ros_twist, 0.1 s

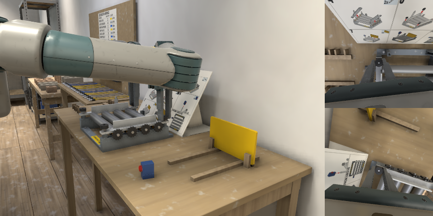R 645 -177 94, 0 0 -100, -100 -1 0, 29. L 695 99 93, 0 0 -100, -2 -100 0, 27. Base. Camera -27 -907 375, 65 72 -24, 74 -67 1

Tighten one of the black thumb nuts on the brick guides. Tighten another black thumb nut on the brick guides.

right_twist: {linear: {x: 0.000, y: 0.000, z: 0.000}, angular: {x: 0.00, y: 0.00, z: 0.00}}
right_gripper: {position: 0.019}
left_twist: {linear: {x: -0.001, y: -0.004, z: 0.000}, angular: {x: -0.01, y: 0.01, z: 0.04}}
left_gripper: {position: 0.017}
cmd_vel: {linear: {x: 0.000, y: 0.000}, angular: {z: 0.00}}
